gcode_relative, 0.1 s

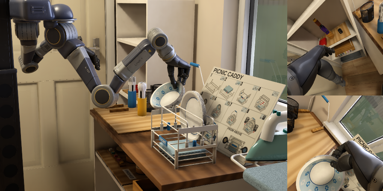R 480 -452 197, 6 0 -100, 99 12 6, 8, tips 15 34 125, 23 57 125, 6 57 125, -10 43 56, -22 42 50. L 405 221 177, 0 0 -100, -100 0 0, 96, tips 15 12 123, 21 -106 124, 4 -106 125, -13 -107 122, -28 -104 102. Base. Camera -526 -1711 530, 54 81 -23, 83 -55 0

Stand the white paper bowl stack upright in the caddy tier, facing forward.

T1 G91 G1 X-13.3 Y-7.9 Z15.7 A0.3 B-4.0 C-1.3 S0.0
